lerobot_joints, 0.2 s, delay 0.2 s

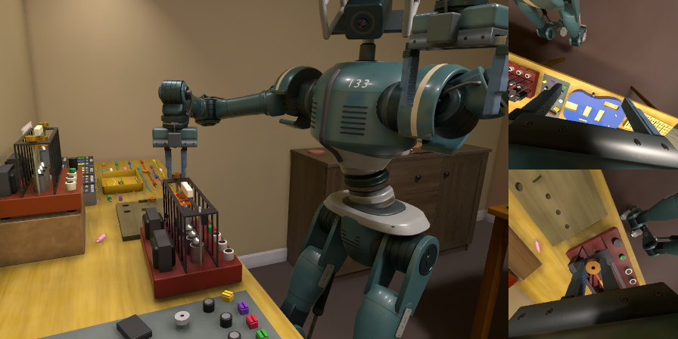R joints 68 57 -60 112 -97 105 166, 421 -266 185, 0 0 -100, -91 42 0, 25. L joints 23 126 11 123 -42 99 -147, 252 332 408, 0 0 -100, 0 100 0, 110. Torso joints 420. Base. Camera 767 612 437, -54 -80 -25, -83 56 2
{"right_j1.pos": 67.5, "right_j2.pos": 57.1, "right_j3.pos": -59.7, "right_j4.pos": 112.2, "right_j5.pos": -97.1, "right_j6.pos": 104.7, "right_j7.pos": 166.1, "right_grip.pos": 22, "left_j1.pos": 23.0, "left_j2.pos": 125.7, "left_j3.pos": 10.7, "left_j4.pos": 122.7, "left_j5.pos": -42.0, "left_j6.pos": 98.5, "left_j7.pos": -147.5, "left_grip.pos": 100, "t1.pos": 419.8, "forward.pos": 0.0, "left.pos": 0.0, "turn_left.pos": 0.0}

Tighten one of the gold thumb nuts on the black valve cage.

{"right_j1.pos": 67.5, "right_j2.pos": 57.1, "right_j3.pos": -59.7, "right_j4.pos": 112.2, "right_j5.pos": -97.1, "right_j6.pos": 104.7, "right_j7.pos": 166.1, "right_grip.pos": 32, "left_j1.pos": 23.0, "left_j2.pos": 125.7, "left_j3.pos": 10.7, "left_j4.pos": 122.7, "left_j5.pos": -42.0, "left_j6.pos": 98.5, "left_j7.pos": -147.5, "left_grip.pos": 100, "t1.pos": 419.8, "forward.pos": 0.0, "left.pos": 0.0, "turn_left.pos": 0.0}
